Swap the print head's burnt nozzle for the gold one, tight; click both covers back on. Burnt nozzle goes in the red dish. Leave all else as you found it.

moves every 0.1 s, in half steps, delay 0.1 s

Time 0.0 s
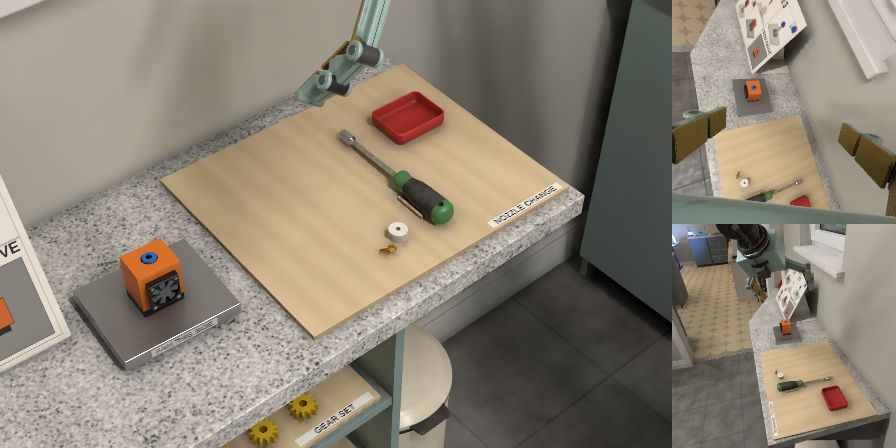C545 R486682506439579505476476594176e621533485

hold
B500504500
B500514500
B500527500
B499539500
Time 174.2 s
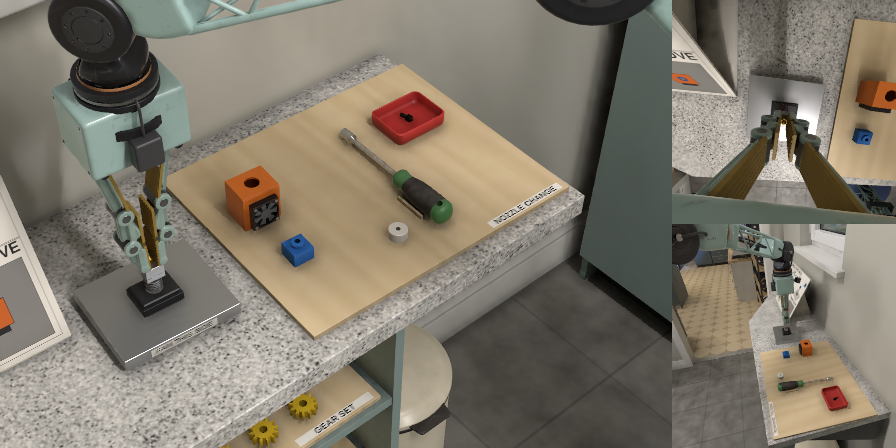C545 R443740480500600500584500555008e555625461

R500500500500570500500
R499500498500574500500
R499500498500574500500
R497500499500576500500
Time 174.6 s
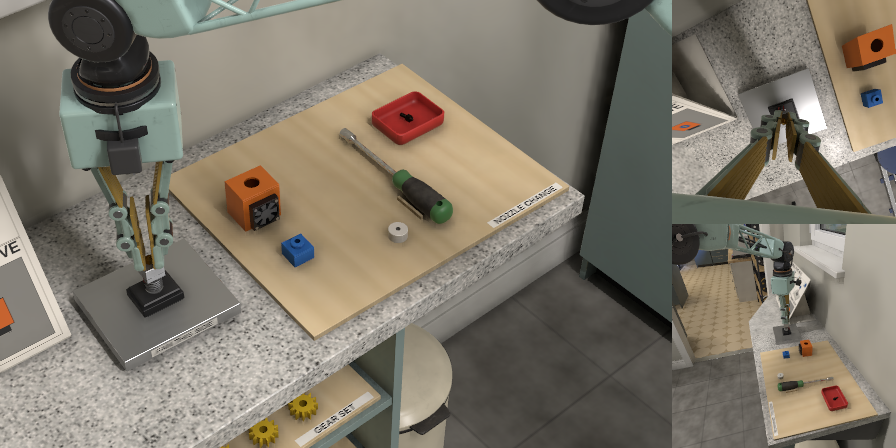C545 R443740480500600500600500507008e556625461

R497500499500576500500
R497500499500574500500
R497500499500574500500
R497500499500576500500
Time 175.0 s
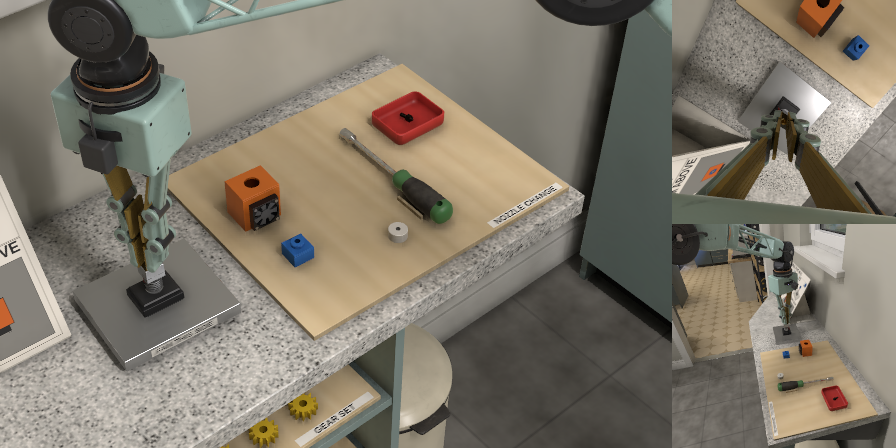C545 R443740480500600500588500452008e555625461

R497500499500576500500
R497500499501576502500
R496500500501576502500
R496500500500574500500
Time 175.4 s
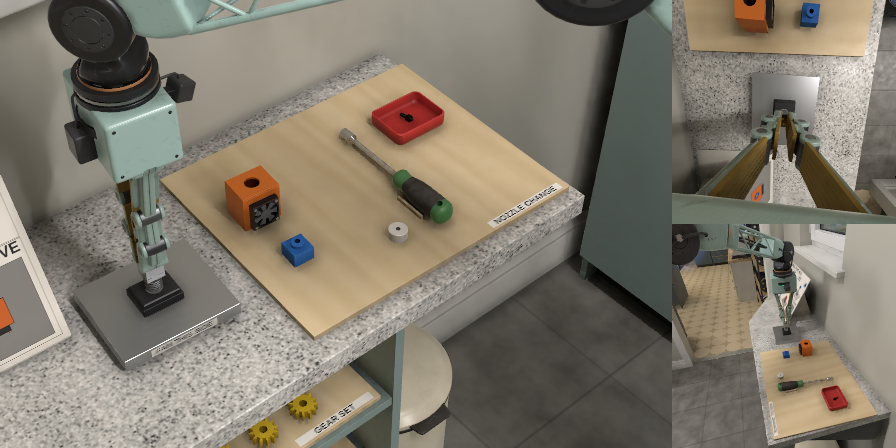C545 R443740480500600500547500412008e556625461

R496500500500574500500
R496500501501576502500
R496500501501576502500
R496498501501576502500
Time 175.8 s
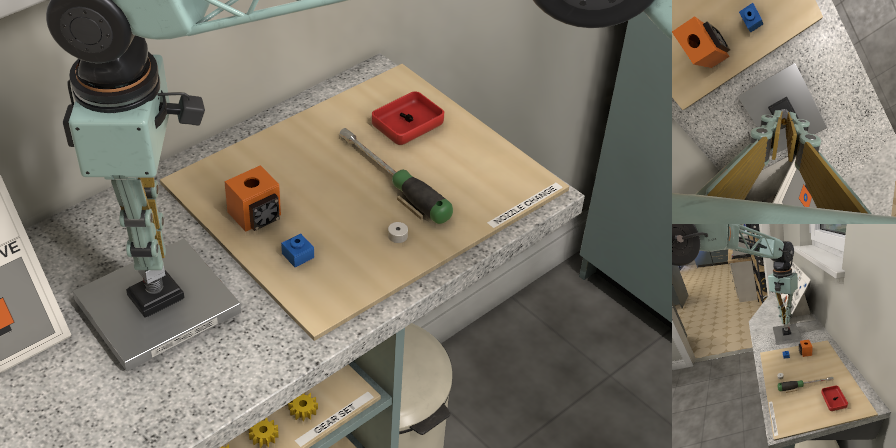C545 R443740480501600500491500400008e555625461

R496498501501576502500
R496498501501574502500
R496498501500574500500
R496498501500576500500
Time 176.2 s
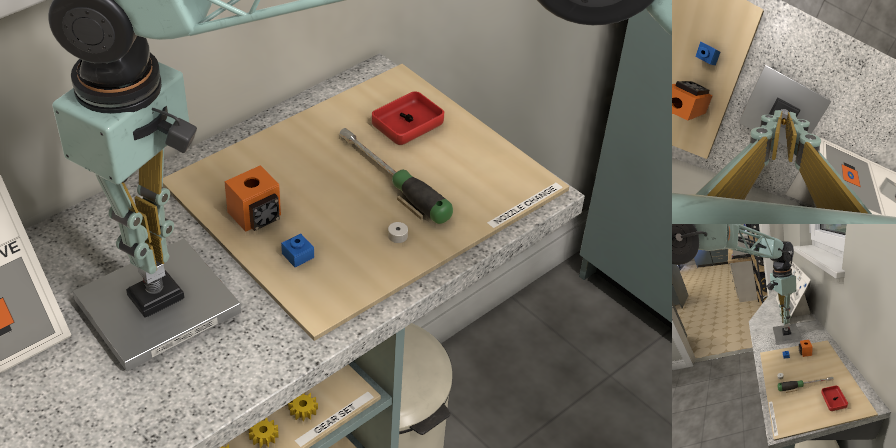C545 R443740480500600500438500422008e555625461

R497498503501576502500
R497498503501574502500
R497498503503576501500
R497498503502576499500
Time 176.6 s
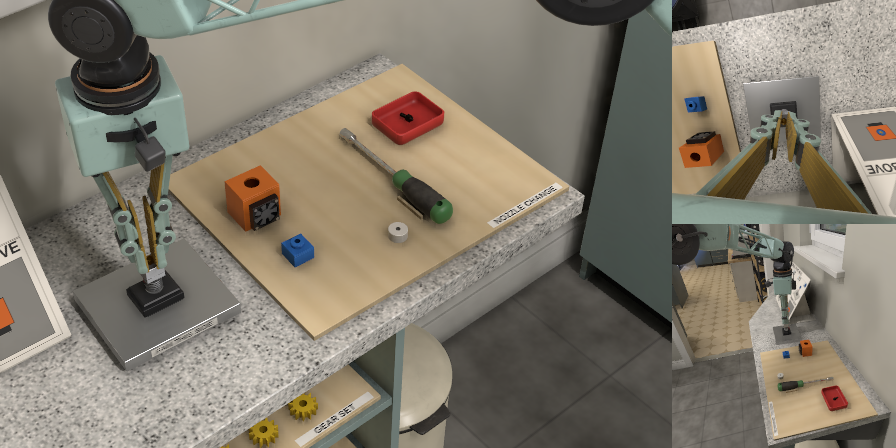C545 R443740480500600499405500468008e555625461

R499498503500576500500
R499498503501574502500
R499498503501574502500
R499498503502576499500
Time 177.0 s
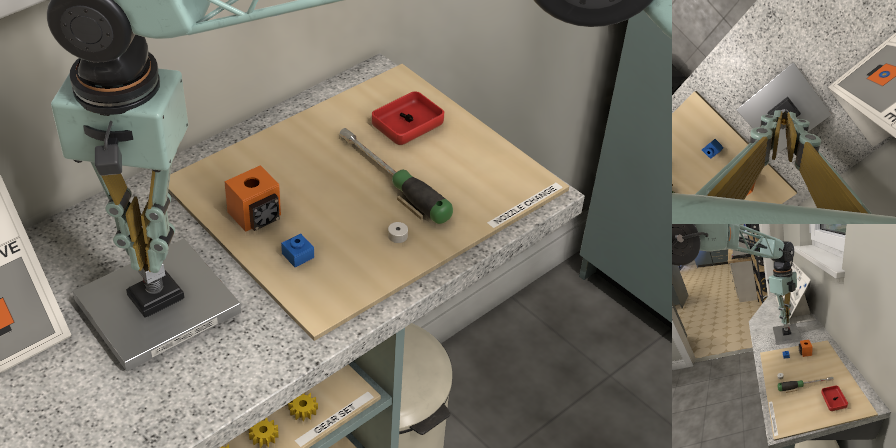C545 R443740480500600499403500525008e555625461

R499498503502576499500
R499498503502576499500
R499498503501576502500
R499498503500574500500
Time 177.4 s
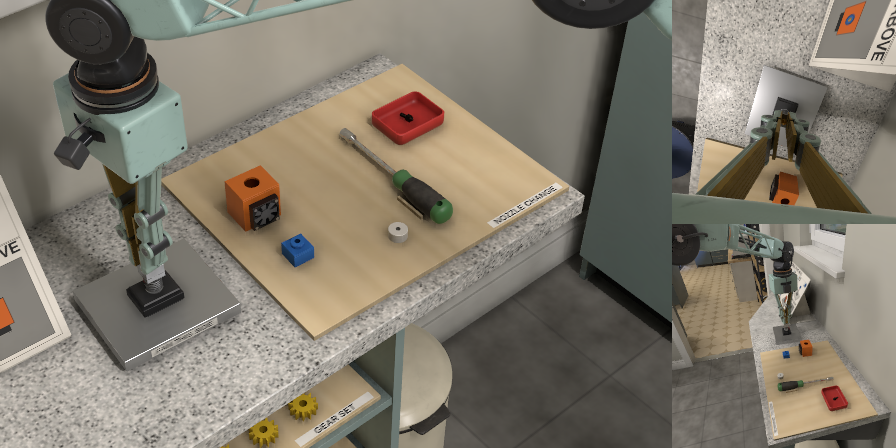C545 R443740480501600500433500574008e555625461

R501498502500572500500
R501498502500560500500
R501498502501544502500
R501498502502522499500
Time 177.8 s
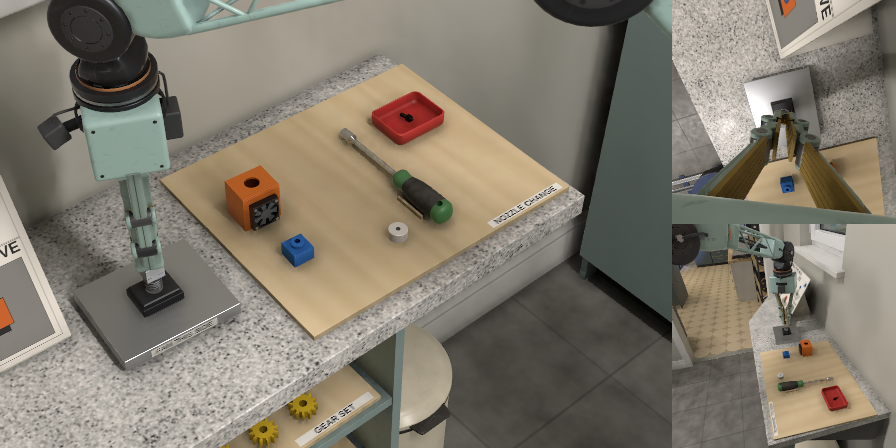C545 R443740480500600499479501598008e555625461

hold
R500498500500502500500
hold
hold
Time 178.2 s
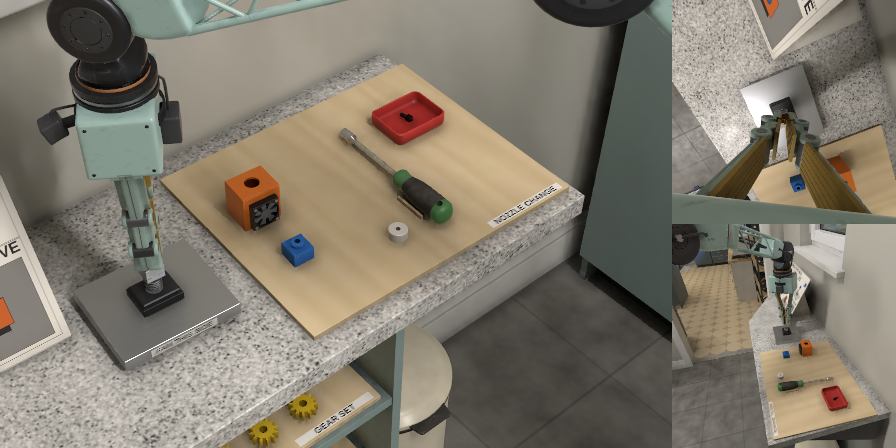C545 R443740480500600500488500599009e555625461

R501498502499500498511
hold
hold
R500500500
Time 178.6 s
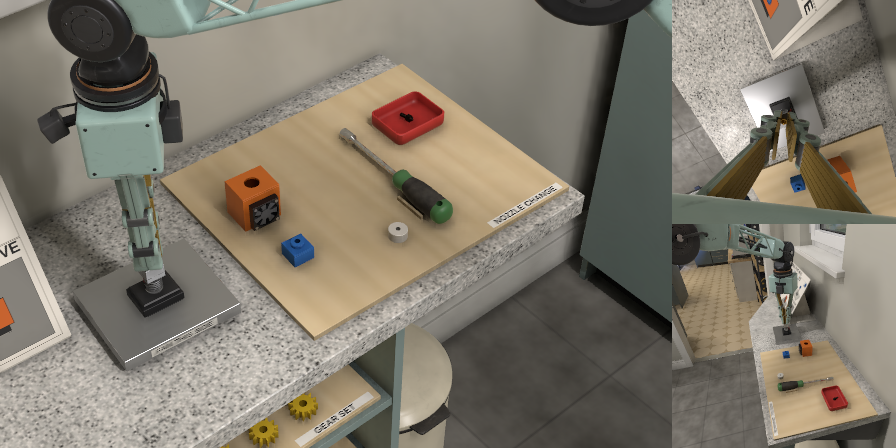C545 R443740480500600499488501599013e555625461

hold
hold
hold
R500474500
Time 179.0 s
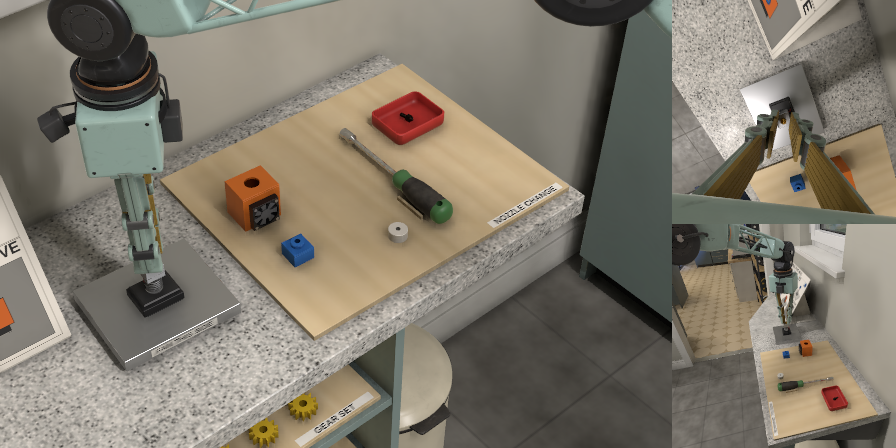C545 R443740480500600499488501599020e555625461

R504452500504496499536
R520452507513476495500
R533476513522456491500
R543496515526444485500
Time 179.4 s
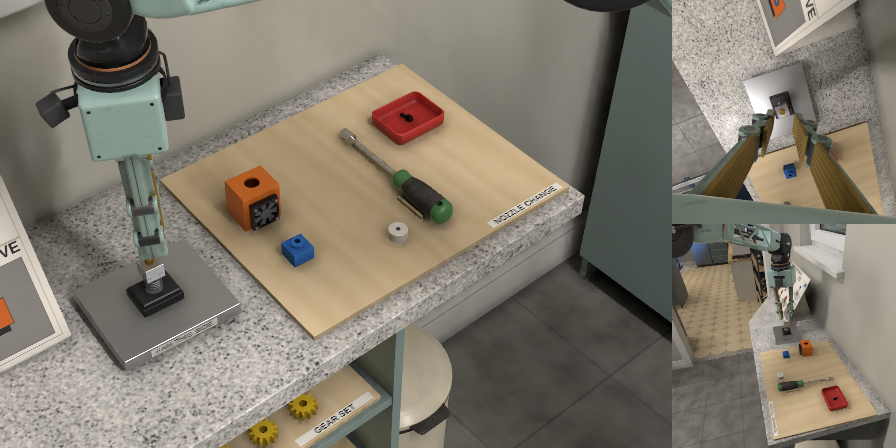C545 R446732481502600505477495597040e557620459

R546498518529440482500
R544504519530440479500
R543502517530440477500
R543502517526440474500
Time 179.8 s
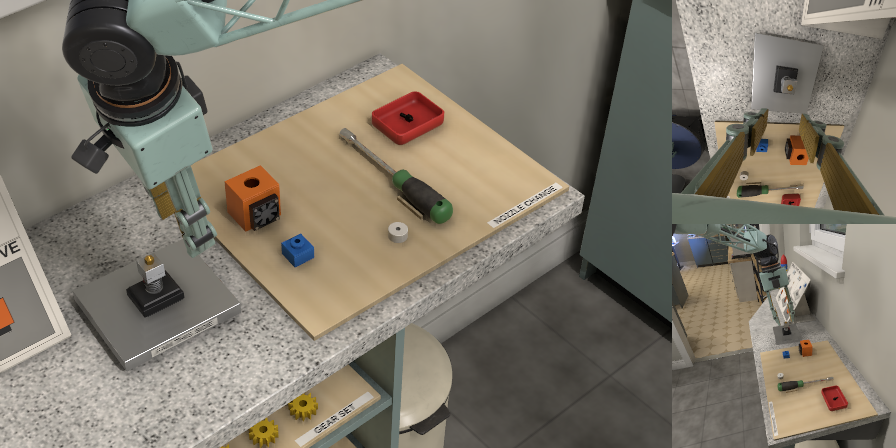C545 R455732485506596527436483575056e560612452

R543504517527440470500
R543502517526442468500
R543504515524442469500
R543504515523442467500
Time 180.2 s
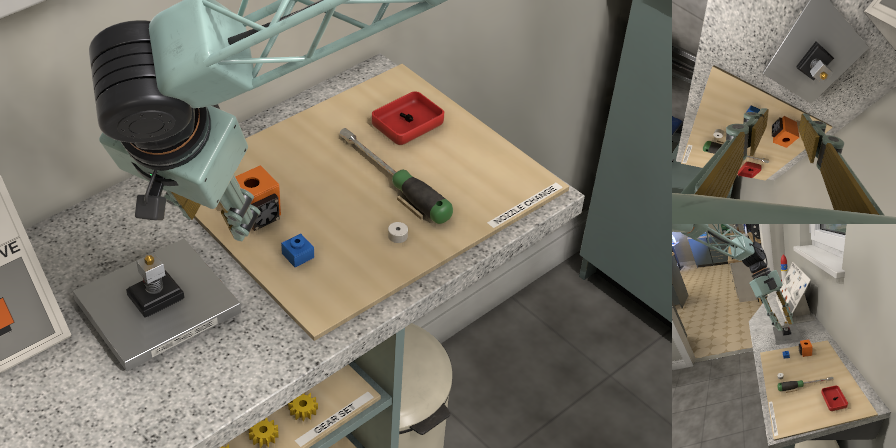C545 R464732488508588546408490537056e563606444

R543504515522444463500
R541506516523444461500
R542504518522444459500
R543504515520446458500
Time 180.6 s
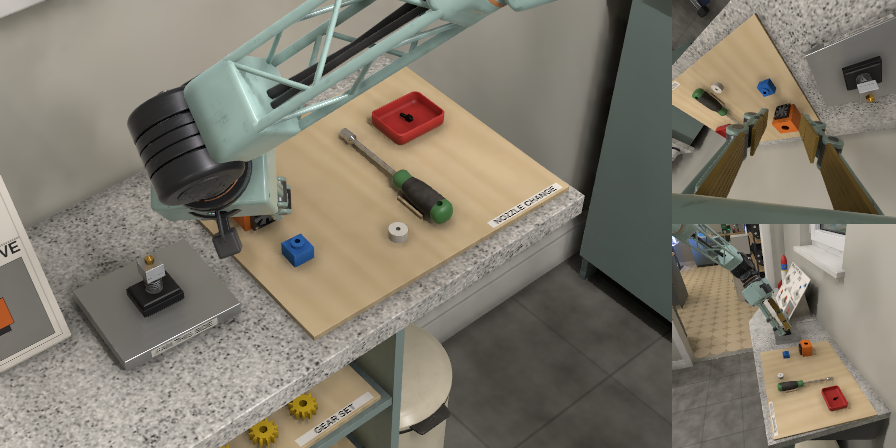C545 R473733492506578563401513494056e565601438

R541506516519446456500
R541506516519446456500
R541506516518448454500
R543506515518448454500
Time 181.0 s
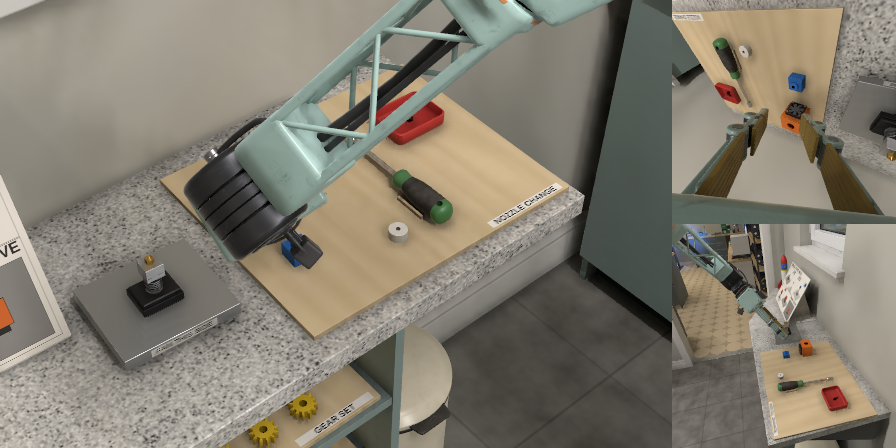C545 R482734495500567574420545460056e568597434

R541506516516450453500
R542506513516450453500
R541508516517450450500
R543508515517450450500
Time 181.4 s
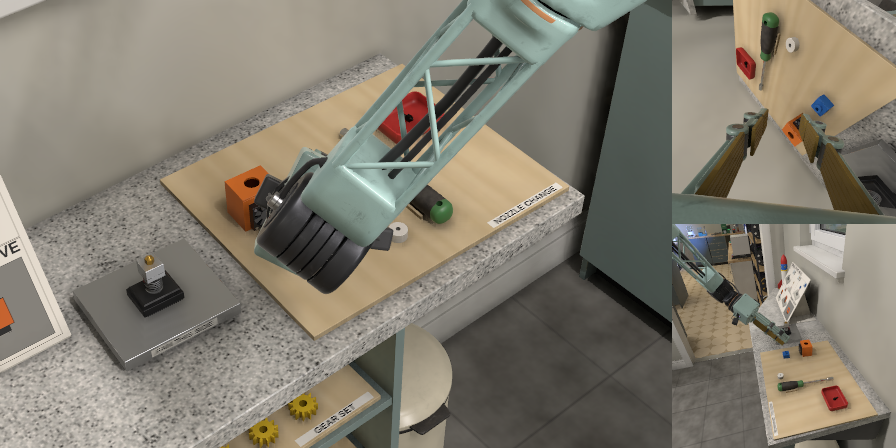C545 R491736498491559580461572443056e571593432

R541506516515452451500
R543506515515454451500
R543508515514454449500
R543510515514452449500
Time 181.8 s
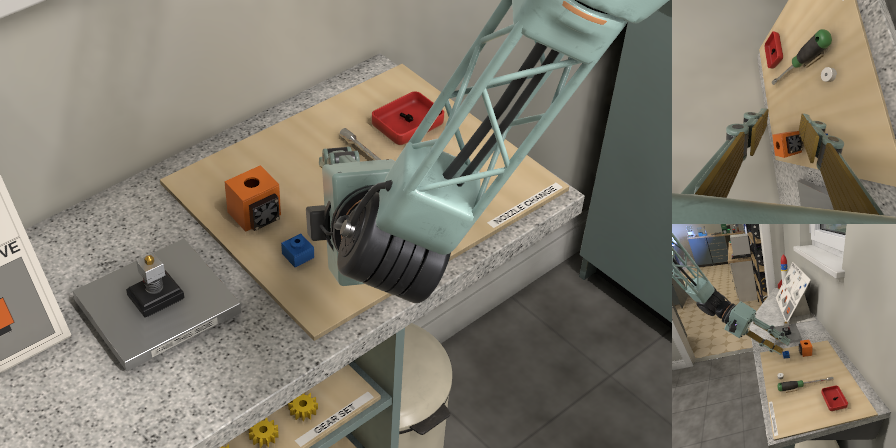C545 R500737502481554582513584447056e574589433

R543508517514452449500
R543510517514452449500
R544510519514454449500
R546510518515454451500
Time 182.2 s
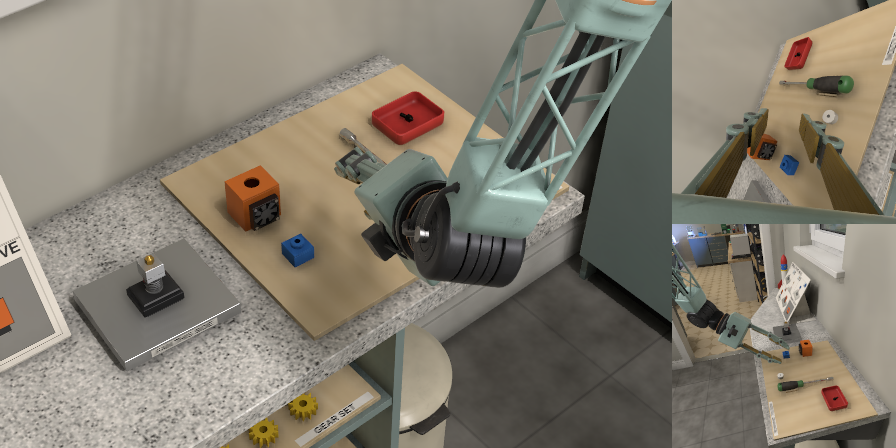C545 R510739505471554579560574471056e577585437

R547512516513452452500
R548512518513452452500
R548510518513450452500
R548514518513450452500
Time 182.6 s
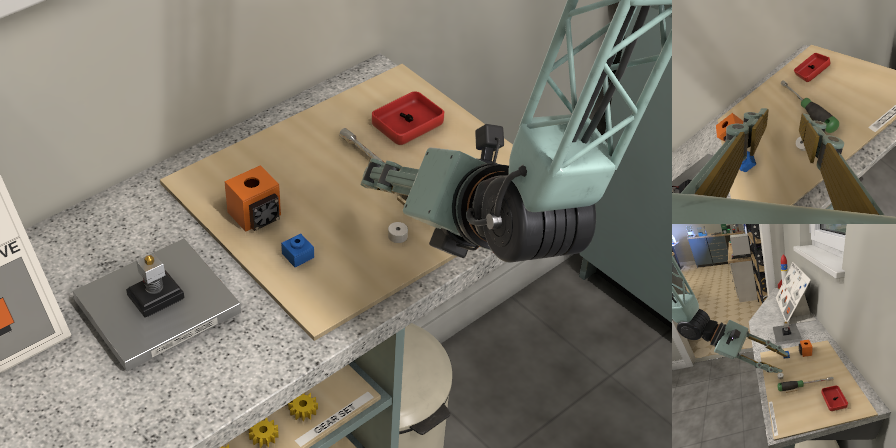C545 R520741509463557573587548507056e582580444

R550514519514450454500
R549514519513450456500
R546512518512454459500
R538512515509462468500
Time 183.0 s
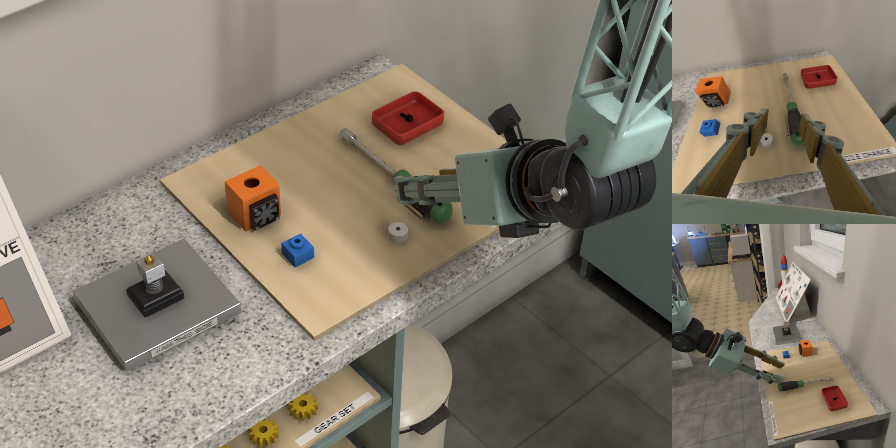C545 R530744513457563564588514546056e587575454

R525510509506474478500
R513504506502488488500
hold
hold
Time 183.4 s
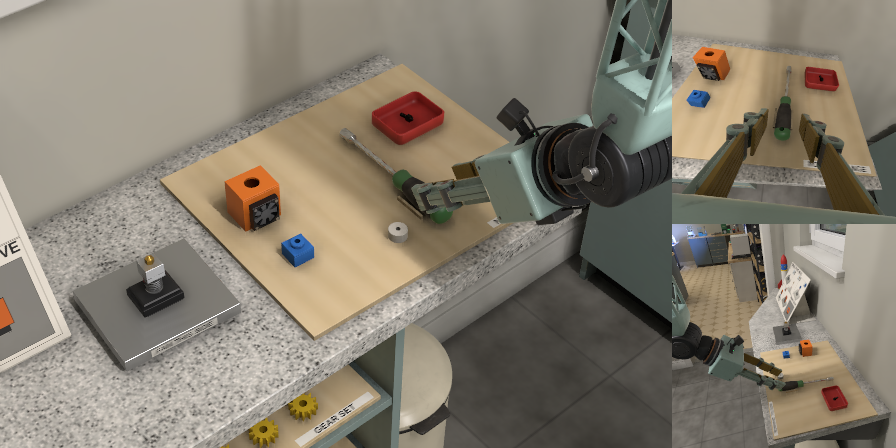C545 R535746514455567559580500560056e591573460

hold
R500500500500500500500
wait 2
R492512512
R484524524
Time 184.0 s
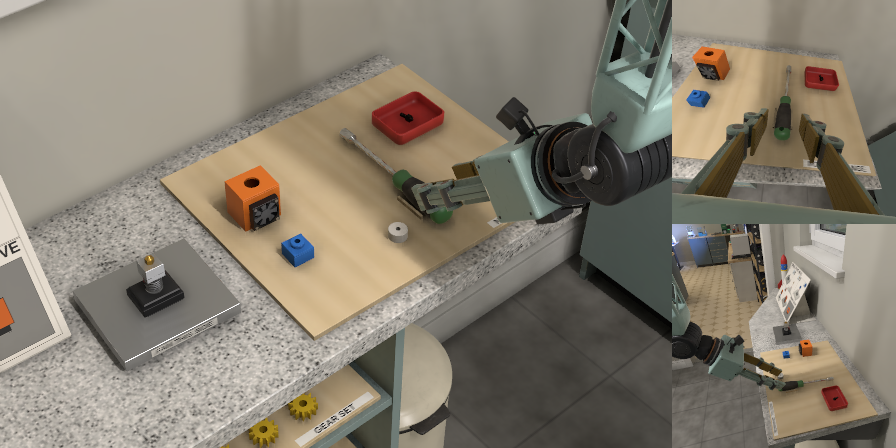C545 R535746514455567559580500560056e591573460

R478534530
R479532528
R480528525
R485522521
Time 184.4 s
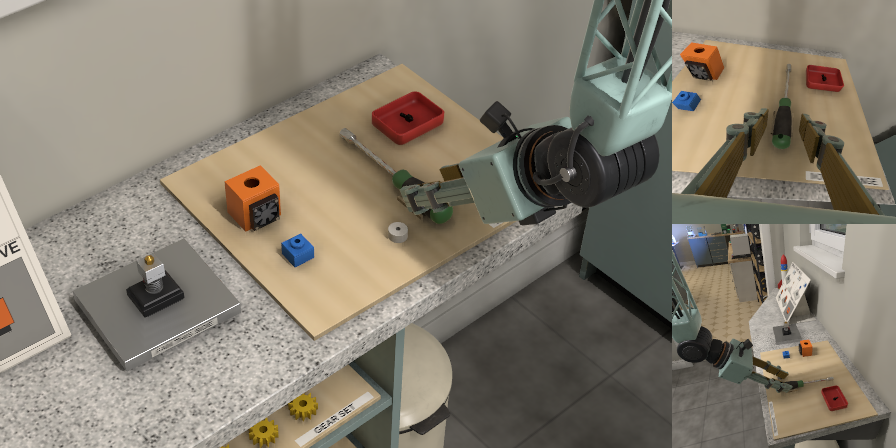C545 R531752520456567559580500560056e586579465

R492512512
hold
hold
R499500498500500500460
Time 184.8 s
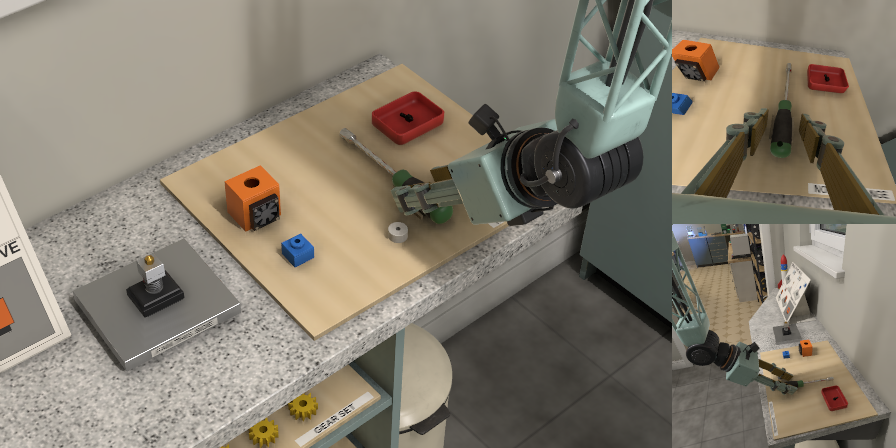C545 R529755523456567559580500560056e584582468

R500502500500500500460
R500500500500500500460
R500500500
R500500500500500500460
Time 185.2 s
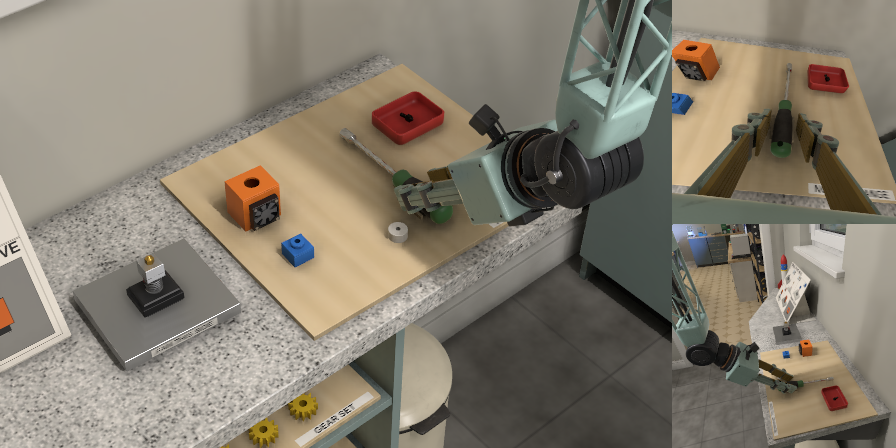C545 R529755523455567559580500560039e584582468

R500500500500500500467
R500500500
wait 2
R500482500
R500464500
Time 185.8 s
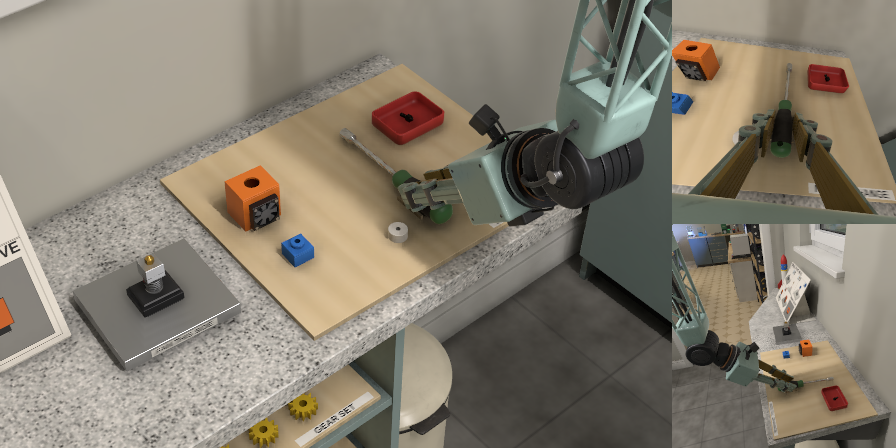C545 R529755523455567559580500560032e584582468

R502446499
R500440500
R500448500
R498464501
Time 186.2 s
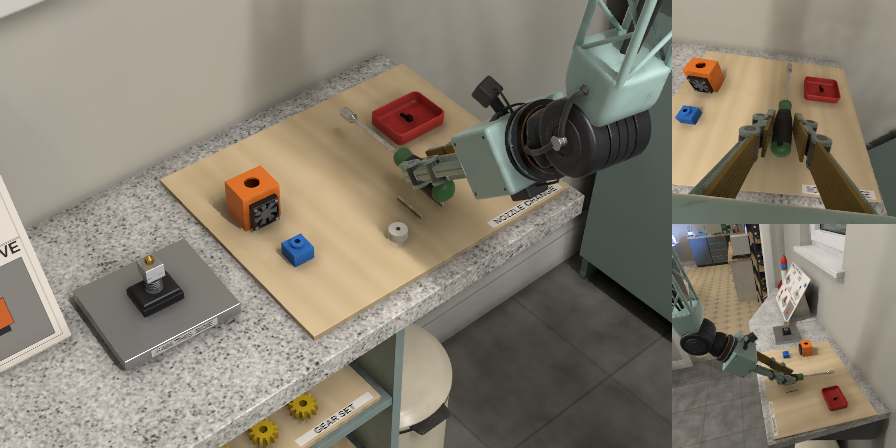C545 R529743523455567559580500560032e592573466

R498482501
hold
hold
hold
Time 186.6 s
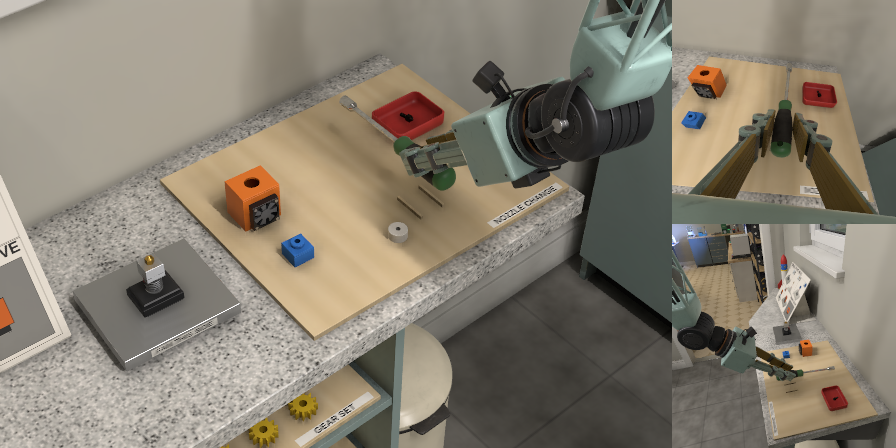C545 R529740523456567559580500560032e596569465

R486490493501508502500
R471478486500518504500
R454466475499528507500
R443460471494534511500
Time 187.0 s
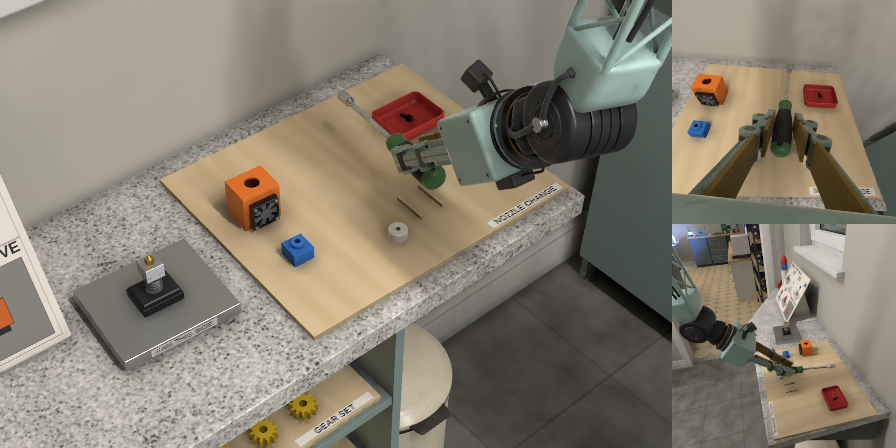C545 R525737521460567562585502553032e595569461

R437458467491538514500
R438456469488538518500
R438458469482536520500
R441458470478536522500
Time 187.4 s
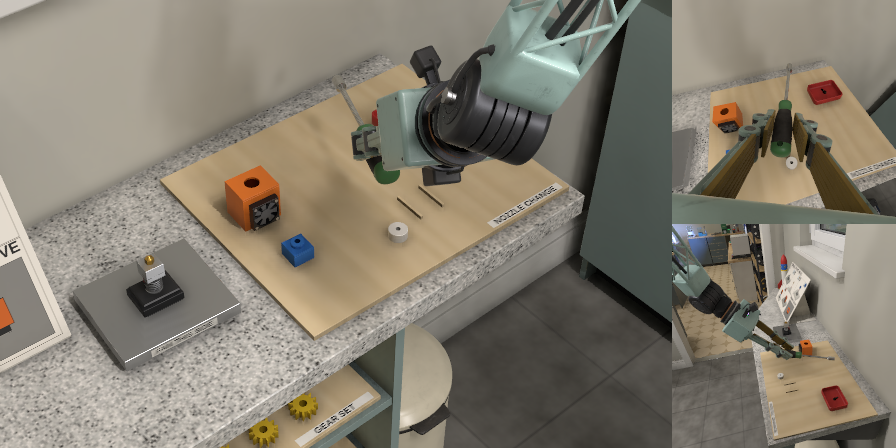C545 R511728514472569567596515525032e594568451

R438458469474536521500
R438458469470536523500
R438458469465534525500
R438456469463534526500
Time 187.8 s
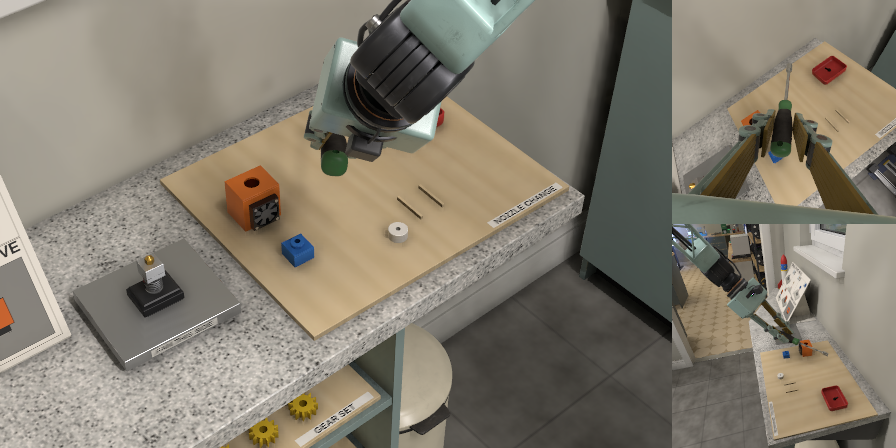C545 R498719507479579558595531492032e595567448

R439456471461532526500
R437458471459532527500
R437458471457530528500
R436456469455528527500
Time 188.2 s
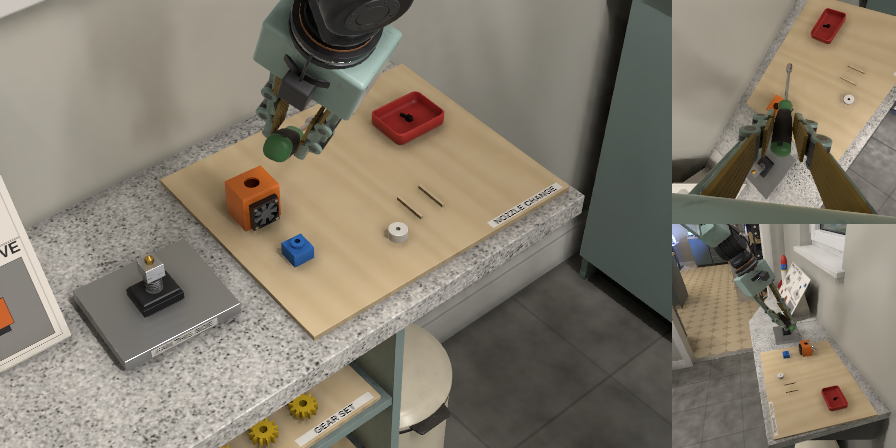C545 R484710500477589539581540457032e597565451

R439458471455526527500
R439458471453526527500
R440458472453526527500
R439458471453524527500
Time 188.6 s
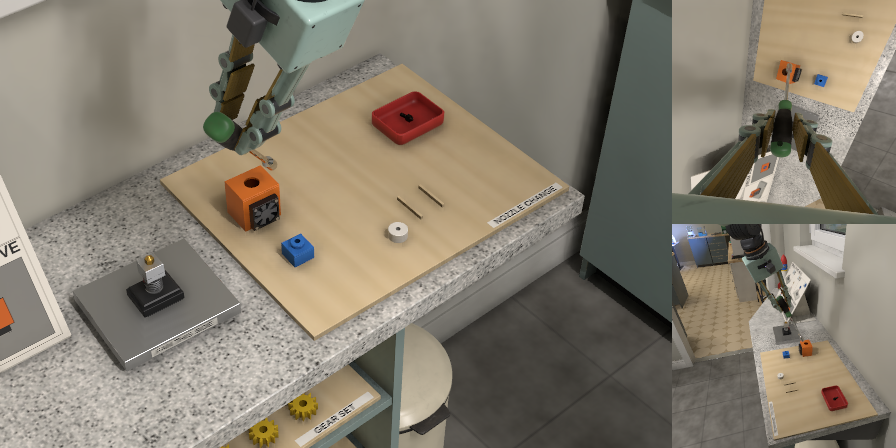C545 R471701493467593515562534429032e599564457

R439458471453522527500
R439460471455522527500
R440460472455522527500
R442470474458522525500
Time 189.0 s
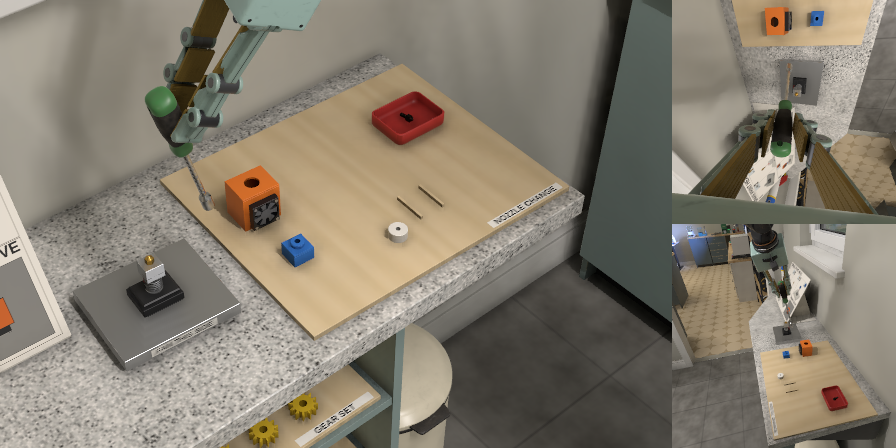C545 R457692486451587493543517411032e600565463

R450484477463520521500
R471512488476512516500
R490532497
R501528502495502504500
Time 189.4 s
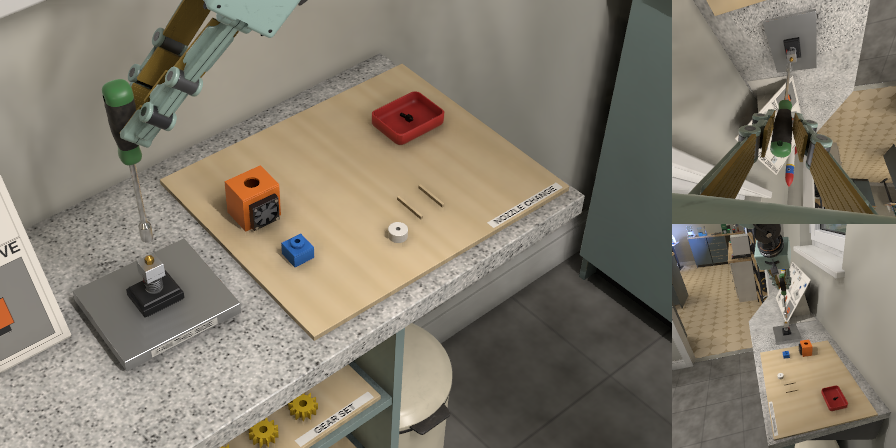C545 R448690481440577482531501405032e598568467

hold
R504502500
hold
hold
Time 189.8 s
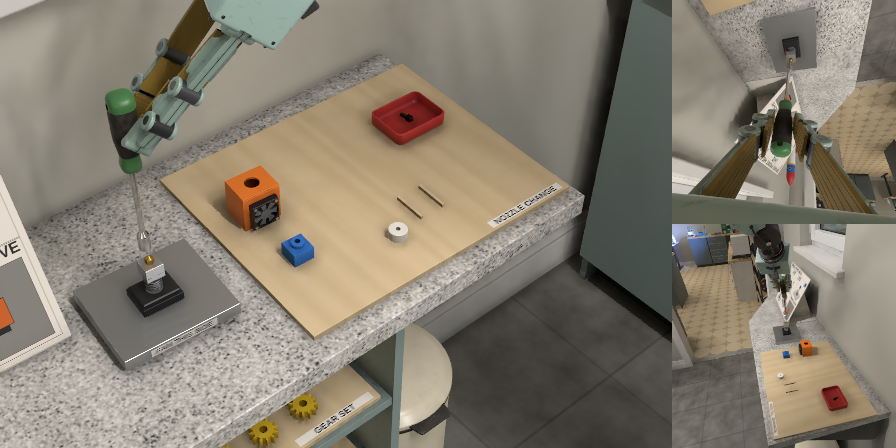C545 R448693482439577481530500405032e597569468

hold
R502502499
R502510499
R503520501499502498500
R503520501
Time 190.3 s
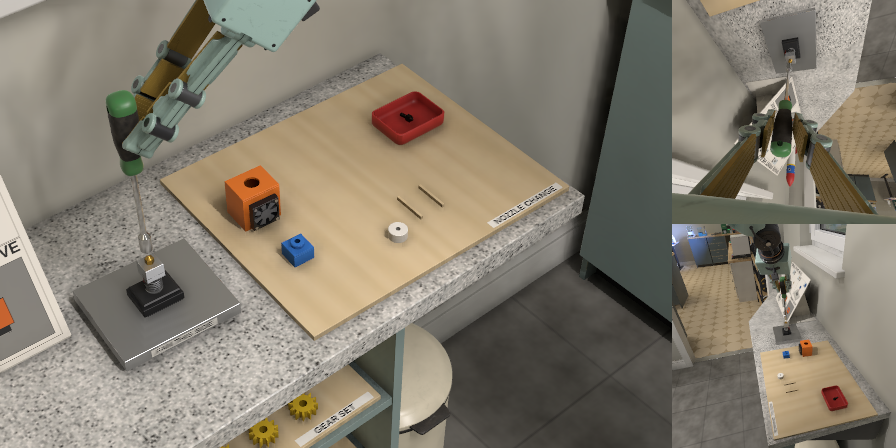C545 R448694481439577481530500405032e597569468

R502514499500504500500
R502506499500508500500
R501502497500514500500
R500502496500520500500
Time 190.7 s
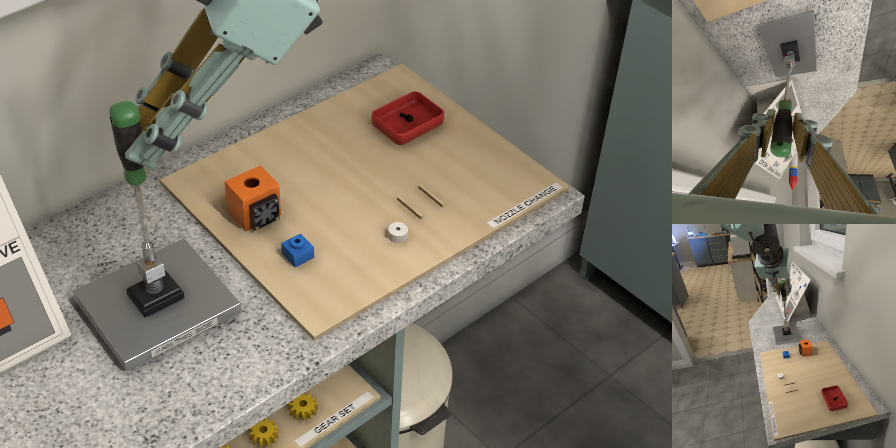C545 R448697481438577483526500404032e596569467

R500504496500524500500
R500504496501526497500
R502504495501526497500
R500504496500526500500
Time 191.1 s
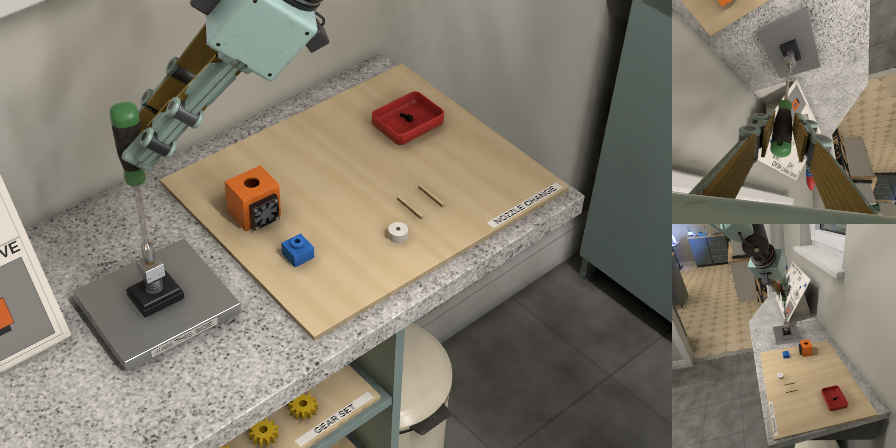C545 R448697481436577493510500400032e598567462

R500500496500522500500
R500500496500514500500
R500502500500504500500
R501504502500496500500
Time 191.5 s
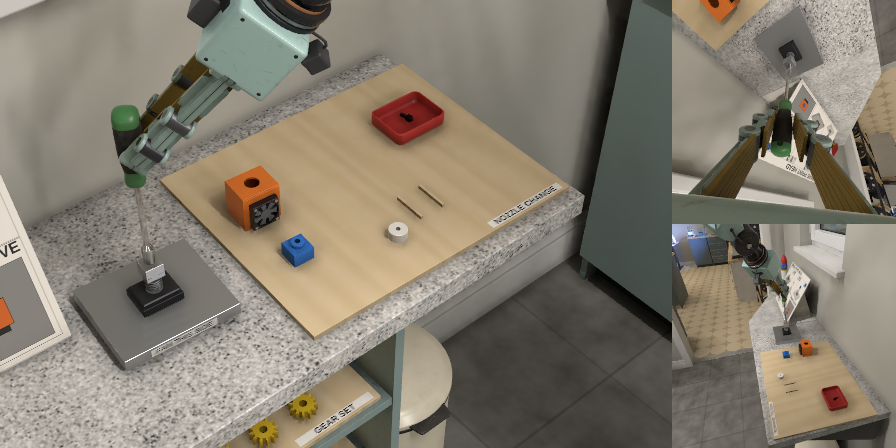C545 R449698480436577504494500400032e598566457

R499508503499492498500
R498508501
R500504500500498500500
hold
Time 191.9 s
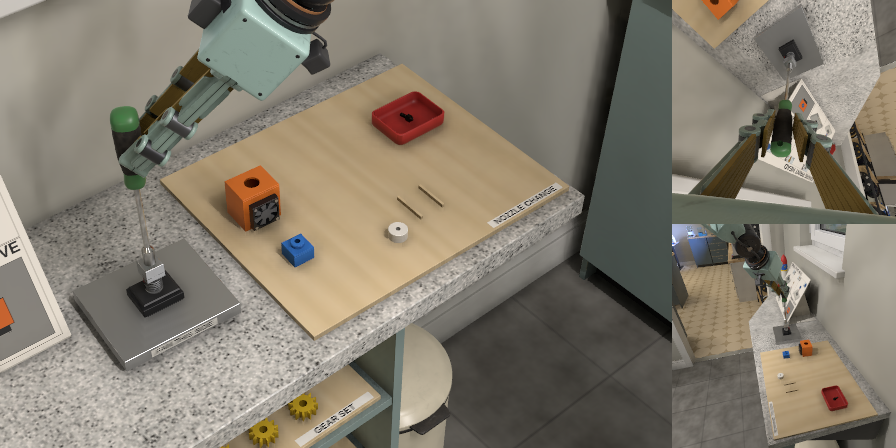C545 R448699480436577501498500400032e597566458

hold
R502506499499504498500
R502506499499510498500
R501506497499514498500
